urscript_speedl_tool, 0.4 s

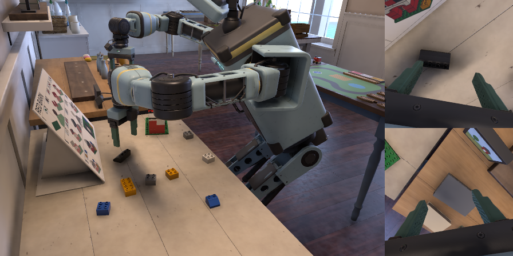R -312 382 1340, -1 100 -1, -98 0 19, 77. L -222 493 920, 0 100 1, 44 -1 90, 86. Base. Camera 561, 1 44 90, 100 -3 0

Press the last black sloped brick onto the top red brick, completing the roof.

speedl(in_tool([0.000, 0.000, 0.000, 0.00, 0.00, 0.00]), a=5) # right
rq_move(75) # right
speedl(in_tool([-0.003, -0.044, 0.017, -0.01, 0.00, -0.19]), a=5) # left
rq_move(55) # left
set_base([0.000, 0.000, 0.000])
